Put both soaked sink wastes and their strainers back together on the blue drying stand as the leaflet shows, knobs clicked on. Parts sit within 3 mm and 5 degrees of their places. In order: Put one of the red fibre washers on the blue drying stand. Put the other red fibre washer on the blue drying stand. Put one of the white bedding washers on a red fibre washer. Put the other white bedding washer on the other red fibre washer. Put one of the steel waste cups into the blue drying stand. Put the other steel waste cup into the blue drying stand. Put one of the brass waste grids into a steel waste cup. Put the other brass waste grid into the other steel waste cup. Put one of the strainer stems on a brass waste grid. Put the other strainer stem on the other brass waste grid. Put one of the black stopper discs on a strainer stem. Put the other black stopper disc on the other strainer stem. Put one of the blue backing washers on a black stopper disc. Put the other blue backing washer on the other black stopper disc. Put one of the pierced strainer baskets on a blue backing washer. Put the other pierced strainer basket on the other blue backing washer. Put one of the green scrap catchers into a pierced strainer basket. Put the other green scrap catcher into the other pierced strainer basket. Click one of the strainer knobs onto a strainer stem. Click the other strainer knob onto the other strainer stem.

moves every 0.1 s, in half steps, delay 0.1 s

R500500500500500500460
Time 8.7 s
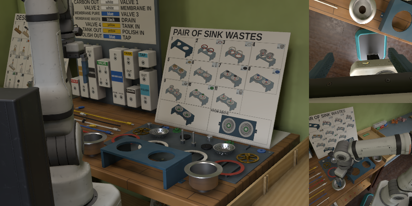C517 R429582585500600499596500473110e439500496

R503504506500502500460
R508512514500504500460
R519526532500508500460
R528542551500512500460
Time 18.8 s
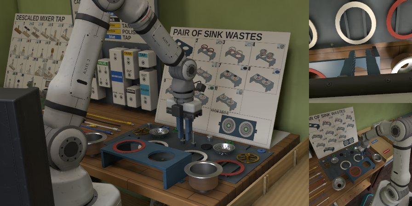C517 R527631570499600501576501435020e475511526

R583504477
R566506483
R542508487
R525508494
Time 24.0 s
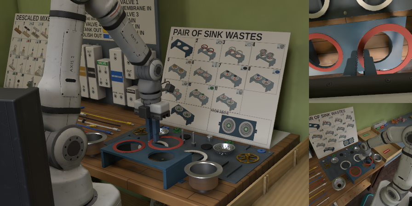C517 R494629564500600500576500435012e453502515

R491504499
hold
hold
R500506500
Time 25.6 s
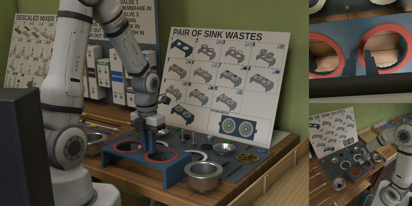C517 R493639564500600500576500435020e458505522

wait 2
R500490500
R501476503
R510464511
R524460523
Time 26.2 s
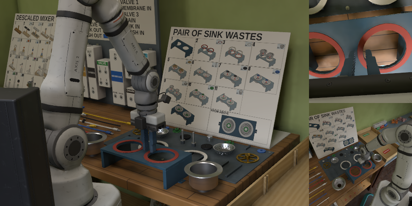C517 R493636565500600500576500435020e456504519

R545472545500498500500
R563490562
R575502574500498500500
R577506578500498500500
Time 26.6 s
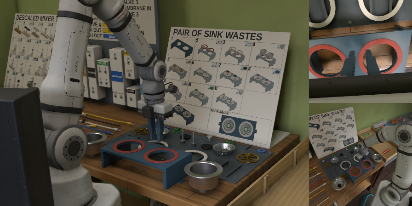C517 R501631572500600500577500436020e460505523

R568518570
R558534559501498498500
R540546539
R523548520
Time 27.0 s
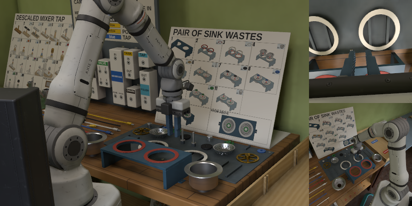C517 R516636588500600500577500437020e473514537

R508538507
R502524504
hold
R500502500
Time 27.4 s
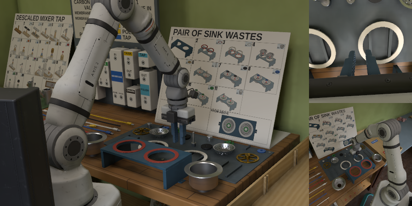C517 R518643590500600500578500437020e475517540

hold
hold
R498506499
R498516499
R500528500
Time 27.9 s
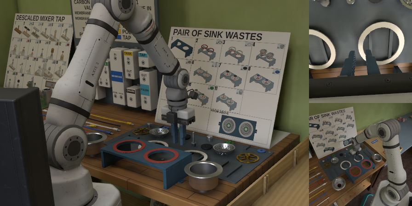C517 R518644590500600500578500437020e476518541

R501536498
R501538498
R499532497
R500522500
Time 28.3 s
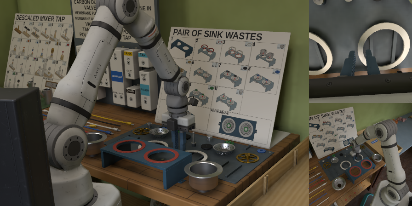C517 R518650590500600500578500437020e478520544

R500512500
hold
hold
R500500500500500500494
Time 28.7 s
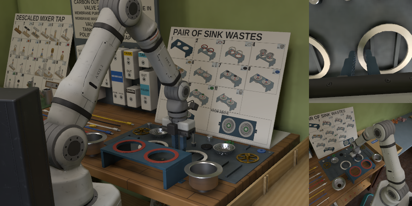C517 R518653590500600500578500437020e480522545

hold
hold
hold
R498500499500500500495
hold
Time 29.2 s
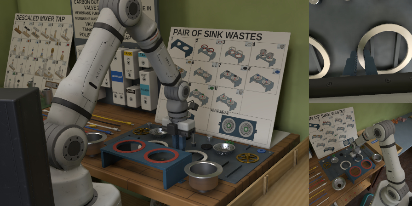C517 R518653590500600500578500437012e480522545

hold
hold
R501488498500500500496
R501474498
R500450500
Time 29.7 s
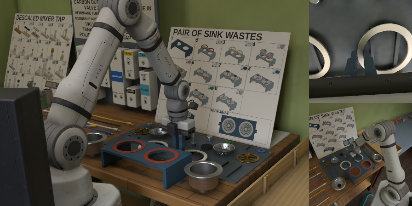C517 R518652589500600500578500437012e479521545

R500430500
R495424497
R488430488
R472454472
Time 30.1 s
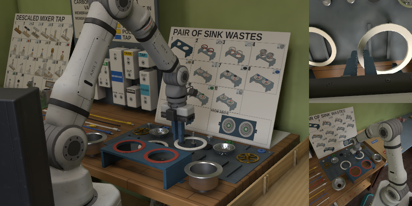C517 R517637589500600500578500437012e472514537

R455474455
R437490438
R428496428
R430500429
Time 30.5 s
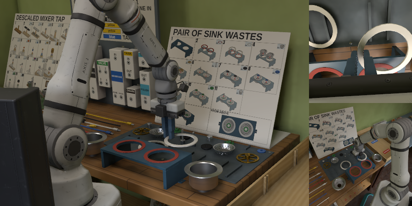C517 R505633577501600500578500437012e464507527

R438502436
R449504449
R460506461
R475506476
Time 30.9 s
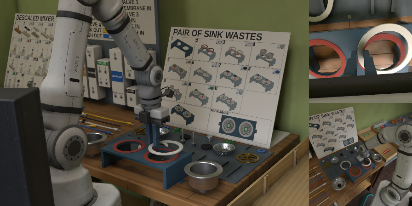C517 R494634566501600500578500437012e457504520

R485508486
R494506494
hold
hold
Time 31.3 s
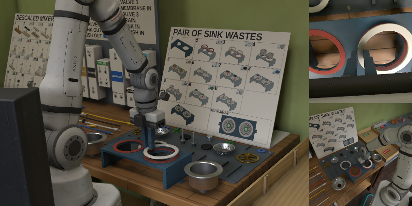C517 R492635564500600500578500437012e456503519

hold
R500506500
R500510500
R500512500
R500510500
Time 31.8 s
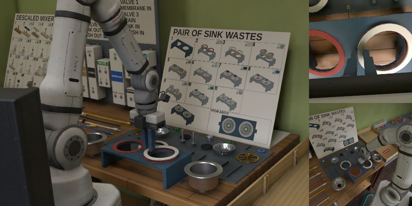C517 R492637564500600500578500437012e457504520

R500506500
R500502500500500500510
R500500500500500500508
hold
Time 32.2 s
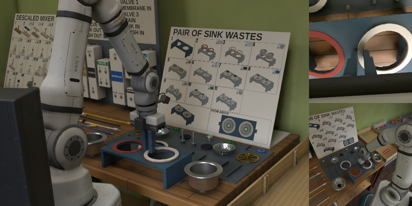C517 R492638564500600500578500437012e457504521

hold
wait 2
R500486500
R500472504
R497464521
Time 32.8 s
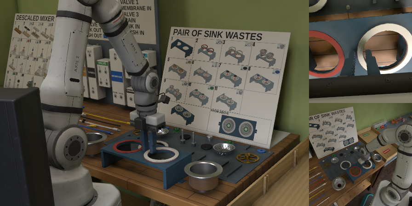C517 R493636564500600500578500437020e456504519

R494466543
R489478575
R486490599
R485500614
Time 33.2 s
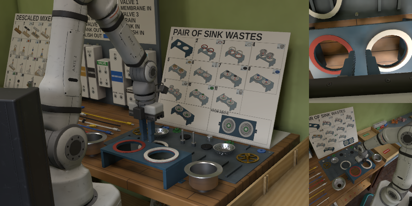C517 R491631575501600500578500437020e455505524

R484500618
R482500619
R483504617
R484520607
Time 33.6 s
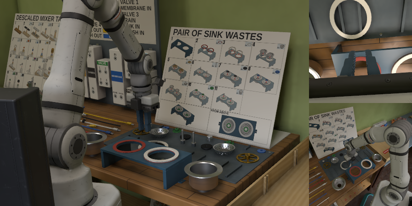C517 R487631599501600499578499437020e457510539

R488536592
R491548562
R496550535502500501500
R499540513
